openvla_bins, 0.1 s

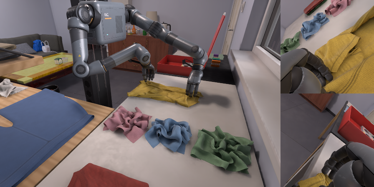R 45 -100 1059, 1 88 47, 43 -43 79, 22, tips 17 28 123, 25 67 124, 6 67 124, -15 69 121. L 290 -1 898, -1 88 47, 40 -42 81, 20, tips 17 -29 123, 25 -66 124, 6 -65 124, -14 -61 121. Base. Camera 1199, 0 -88 -47

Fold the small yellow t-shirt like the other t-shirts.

128 128 128 128 128 128 71 128 128 128 128 128 128 128 128 128 128 128 128 128 128 128 128 128 128 57 128 128 128 128 128 128 128 128 128 128 128 128 128 128 128
